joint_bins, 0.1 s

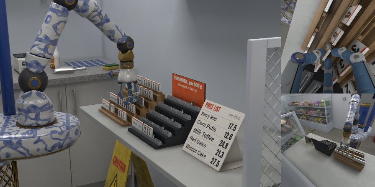R joints -8 19 12 115 -6 44 8, 452 135 93, 4 2 -100, 96 28 5, 16, tips 0 -15 147, 14 8 147, -13 8 147. Torso joints 535. Base. Camera 193 -1664 571, 16 96 -24, 98 -17 -2

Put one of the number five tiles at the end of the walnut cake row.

128 128 128 128 128 127 128 12 128 129 128 126 126 128 129 127 128 128 128 128 128
